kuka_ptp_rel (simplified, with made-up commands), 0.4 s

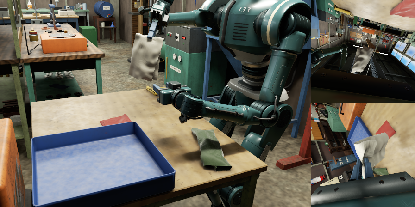R joints 77 51 -58 130 72 -72 108, 443 -86 349, 53 51 -68, -30 -64 -71, 9. L joints 15 7 -3 92 96 -85 107, 448 43 184, 4 -100 0, 100 4 0, 45. Torso joints 435. Base. Camera 873 958 518, -37 -85 -37, -92 40 2

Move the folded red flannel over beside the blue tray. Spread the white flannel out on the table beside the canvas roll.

R: PTP_REL {A1 1.56, A2 -4.60, A3 -2.64, A4 1.19, A5 -9.17, A6 -7.14, A7 13.54}
R: GRIP(7.3)
L: PTP_REL {A1 -0.44, A2 -0.91, A3 -0.21, A4 0.46, A5 -1.83, A6 2.61, A7 -0.13}
